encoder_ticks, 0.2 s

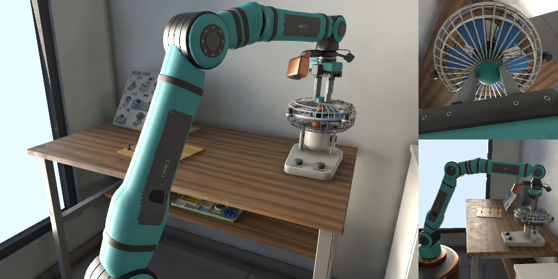R joints 42 18 73 0 88 -163, 638 -527 234, 0 -1 -100, -86 -50 1, 43. Base. Camera -497 -293 441, 94 14 -32, 14 -99 0
2529,2254,2883,2044,3051,199,43,0,0,2048

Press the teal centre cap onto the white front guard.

2528,2255,2897,2040,3040,201,33,0,0,2048
